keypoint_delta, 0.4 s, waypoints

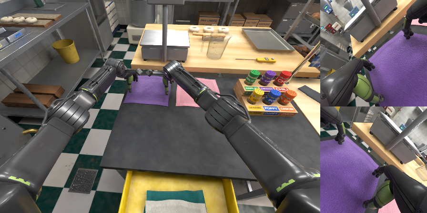R 37 539 601, 1 100 1, -3 -1 100, 81, tips 15 -2 124, 24 95 126, 6 95 125, -10 40 66, -21 39 60. L -162 538 619, 0 100 2, -20 2 -98, 81, tips 15 1 124, 24 -95 125, 6 -95 125, -10 -40 66, -21 -39 60. Base. Head 0 50. Camera 1409, 0 77 64, 100 0 0

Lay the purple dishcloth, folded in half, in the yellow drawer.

R500508502499501495499501504t500500500i500499500m500499500r500500499l500500500 L500509502499501495500501504t500500500i500500500m500500500r500500500l500500500 B500500500
